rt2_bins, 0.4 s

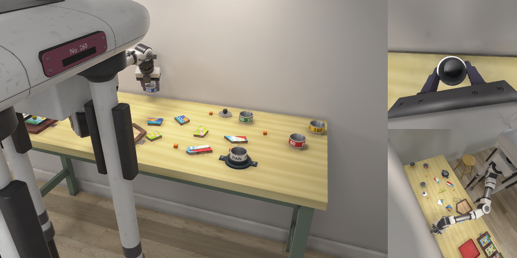R 941 207 63, 39 10 -92, 27 -96 1, 58. Base. Camera -368 -522 663, 81 31 -49, 35 -94 -1

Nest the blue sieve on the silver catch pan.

0 92 85 166 129 134 107 144 128 128 128
